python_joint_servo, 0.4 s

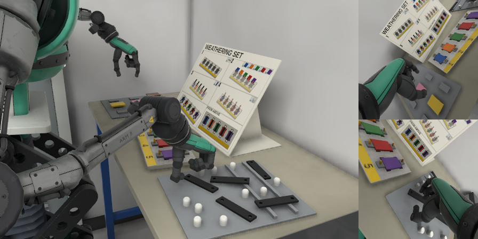R joints -19 39 -7 135 25 -63 11, 351 -196 28, 0 -1 -100, 93 36 0, 24, tips 16 19 106, 17 74 108, 6 43 75, -10 40 66, -21 39 60. L joints 89 110 -97 124 98 -42 -23, 370 386 155, 0 0 -100, -86 50 0, 35, tips 15 -12 124, 15 -81 126, 7 -43 74, -10 -40 66, -21 -39 60. Torso joints 260. Base. Camera 65 -768 413, 39 85 -35, 91 -41 0
right.servo_j([-0.329, 0.686, -0.120, 2.356, 0.428, -1.091, 0.199])
right.gripper.move(0.024)
right.move_thumb(0.016, 0.019, 0.106)
right.move_index(0.017, 0.074, 0.108)
right.move_middle(0.006, 0.043, 0.075)
right.move_ring(-0.010, 0.040, 0.066)
right.move_little(-0.021, 0.039, 0.060)
left.servo_j([1.554, 1.913, -1.691, 2.166, 1.711, -0.734, -0.393])
left.gripper.move(0.035)
left.move_thumb(0.015, -0.012, 0.124)
left.move_index(0.015, -0.081, 0.126)
left.move_middle(0.007, -0.043, 0.074)
left.move_ring(-0.010, -0.040, 0.066)
left.move_little(-0.021, -0.039, 0.060)
torso.move(0.260)
base.move(0.000, 0.000, 0.000)

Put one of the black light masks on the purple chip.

right.servo_j([-0.273, 0.687, -0.141, 2.320, 0.454, -1.098, 0.182])
right.move_thumb(0.016, 0.020, 0.106)
right.move_index(0.016, 0.074, 0.108)
right.move_middle(0.006, 0.044, 0.075)
right.move_ring(-0.010, 0.041, 0.066)
left.servo_j([1.553, 1.909, -1.690, 2.165, 1.706, -0.735, -0.389])
left.move_ring(-0.010, -0.040, 0.065)
